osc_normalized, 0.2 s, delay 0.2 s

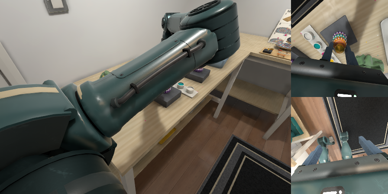R 329 -125 120, 0 0 -100, 0 -100 0, 110. L 533 404 133, 0 0 -100, -75 67 0, 36. Base. Head 47 39. Camera 88 63 450, 53 57 -63, 73 -68 0

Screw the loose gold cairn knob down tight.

[0.000, 0.000, 0.000, 0.000, 0.000, 0.000, -1.00, 0.000, 0.000, 0.002, 0.000, -0.001, 0.643, 0.35, 0.000, 0.000, 0.000, 0.000, 0.000]
